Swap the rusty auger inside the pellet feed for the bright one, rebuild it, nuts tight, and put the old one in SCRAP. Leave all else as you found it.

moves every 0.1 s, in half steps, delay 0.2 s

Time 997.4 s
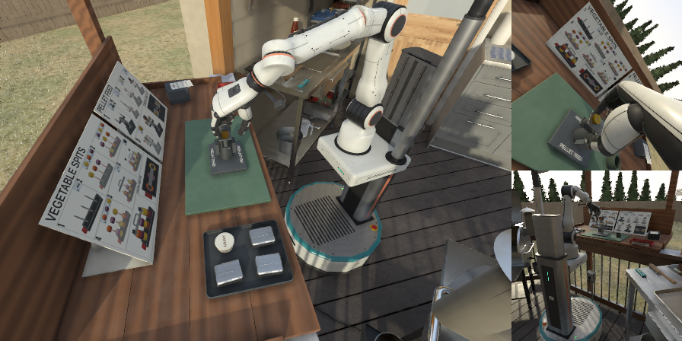C546 R479629424494597525402499479029t521532677i521604679m509561605r486557594l470556585e602557471

R549500465
R543494527
R501496570
R459502542
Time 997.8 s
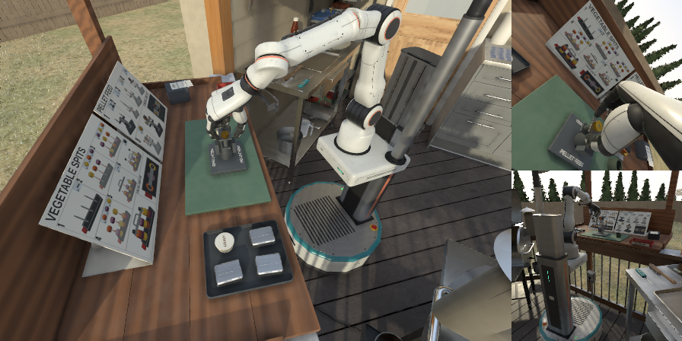C546 R481629418494597525402499479029t521533677i522604679m509561605r486557594l470556585e603557470

R453502482i500491499
R499500449
R550500463i500499500
R543496527
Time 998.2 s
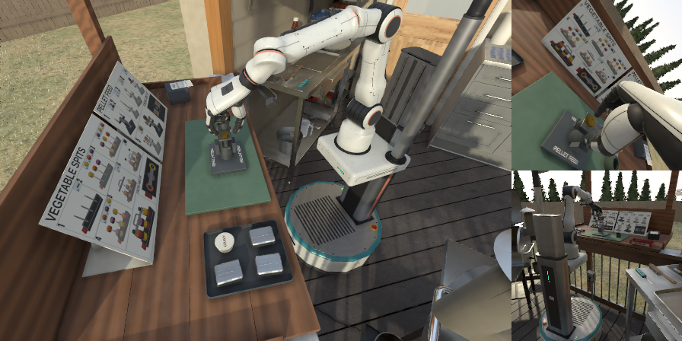C546 R475630418496597525402501479027t521533677i521600678m509561605r486557594l470556585e599558468

R499496571
R458500540i499496499
R455502480i500491498
R499502449i500498499
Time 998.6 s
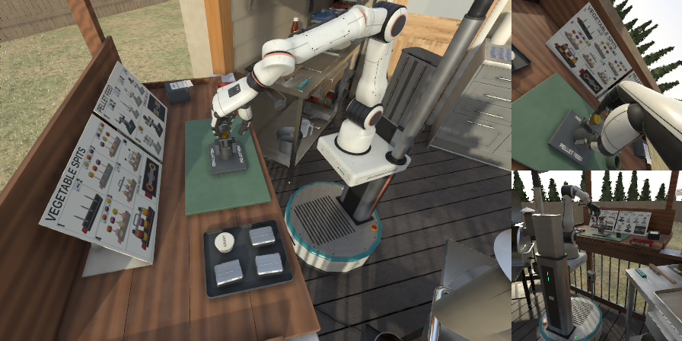C546 R479629424494597525402499479029t521532677i521604679m509561605r486557594l470556585e602557471

R549500465
R542496525
R502496571
R469502547
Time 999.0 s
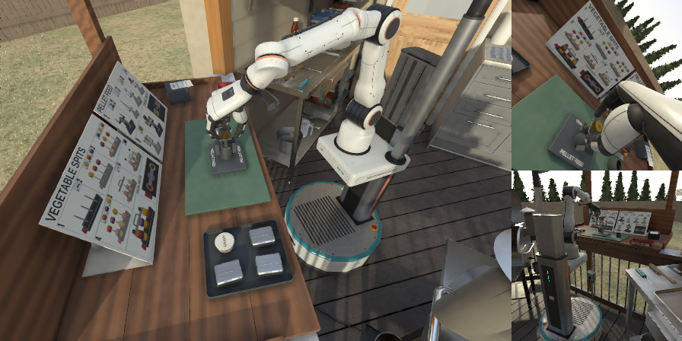C546 R481629417494597525402500479027t521532677i522600678m509561605r486557594l470556585e603557470

R463502497500500497500i499491500
R476500471500488500500i500497500
R493500488501476502500i500499500
R504498505501468502500
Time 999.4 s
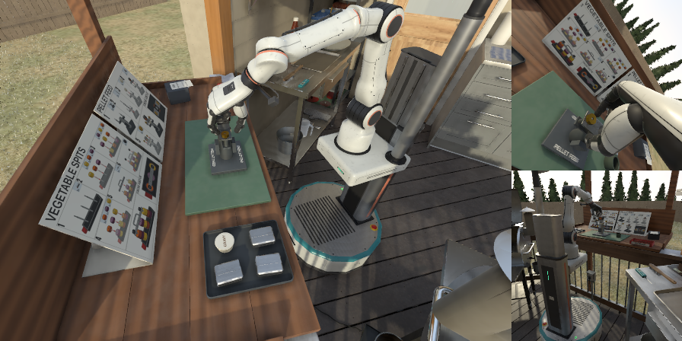C546 R475629421494597525403501475027t521533677i521600678m509561605r486557594l470556585e600558469

R504498507498468501500i500501500
R499498506
R501498504497494500500
hold
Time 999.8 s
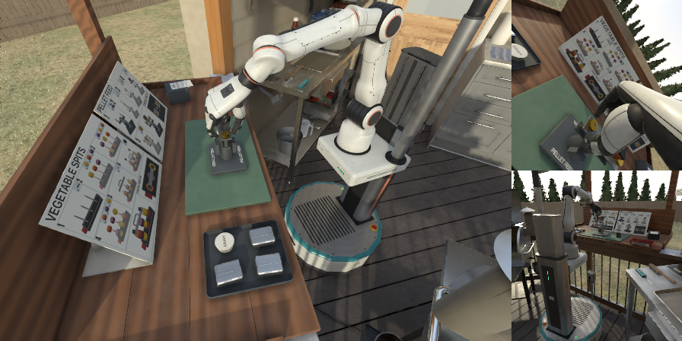C546 R475629421489596524410500457027t521533677i522600678m509561605r486557594l470556585e602557472

hold
hold
Rt500506500i499495500
Rt500512500i500489500
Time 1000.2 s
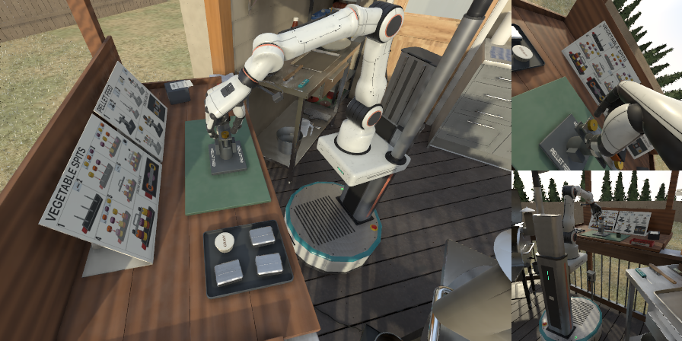C546 R475629421489597523410500456027t521533677i522600678m509561605r486557594l470556585e602557472

Rt500512500i500488500
Rt500504500i500494500
Rt500505498i500496498m500500499r500500499l500500499
Rt501512496i502490496m500500496r500500496l501500496
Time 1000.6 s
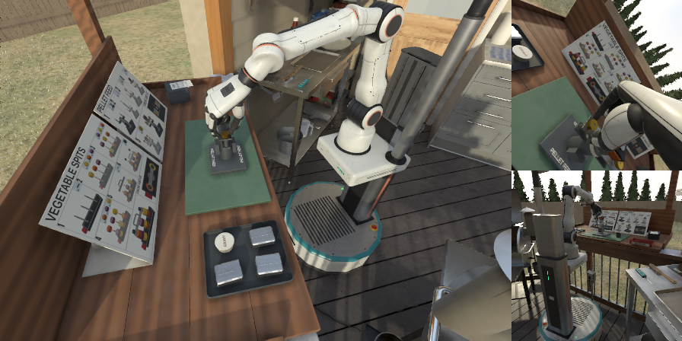C546 R475629421489597523410500456012t521542677i522589678m509561605r486557594l470556585e602557472

Rt502520494i503483494m500499495
Rt502520494i503483495m500500495r500500496l501501496
R500498500500504500500t502521494i503482495m500500495r500500496l501501496
R500498500500514500500m500500496r500500496
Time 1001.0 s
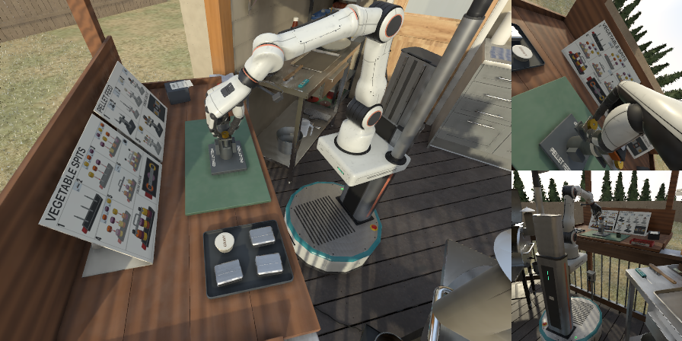C546 R475629421489597523410500457009t522544676i523587677m509562599r486557589l470556580e602557472

R500498500500520500500i502483494m500500496r499501496l500501497
R500498500500524500500m500500496r499501496l500501497
R500498500501526502500m500500496r500501496l500501497
R498498501503526500500m500500496r500501497l500501497
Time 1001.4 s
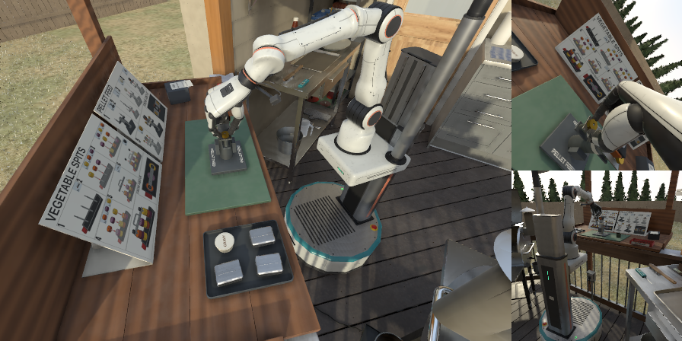C546 R475629421492597524405500469009t520544676i522586677m509562595r486557584l470558576e601557470

R498498501502526499500
R500498500500526500500t506522494m500501497r499502498l500501498
R501498502500526500500
R501498502502526499500t509522493i502485495m500502499r499502499
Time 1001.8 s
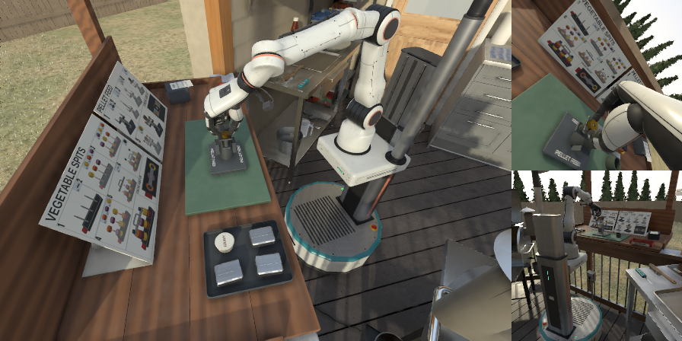C546 R475629421497597525400500491009t517544676i523585677m510562590r486559580l469559573e598558467

R500498503502524499500
R500498503503520500500
R503498503503514500500
Rt511522493i502485495r500501499
